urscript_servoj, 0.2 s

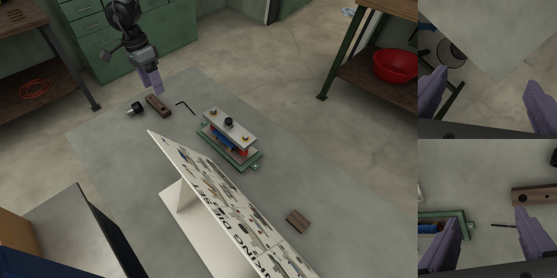R joints 21 97 -106 88 5 18 -46, 95 -636 171, 17 17 -97, -68 -69 -24, 66. L joints 95 11 -115 98 -58 -3 -106, 452 -9 332, 9 -13 -99, -97 20 -11, 94. Torso joints 694. Base. Camera 643 -398 627, -60 -9 -79, -8 100 -5
servoj([0.3606, 1.6939, -1.8532, 1.5396, 0.0907, 0.3224, -0.8006]) # right
rq_move(77) # right
servoj([1.6505, 0.1962, -2.0021, 1.7020, -1.0073, -0.0509, -1.8568]) # left
rq_move(0) # left
set_torso([0.694])
set_base([0.000, 0.000, 0.0000])

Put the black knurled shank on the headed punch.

servoj([0.3614, 1.6380, -1.7945, 1.2976, -0.1253, 0.5560, -0.6892]) # right
set_base([0.000, 0.000, -0.0001])
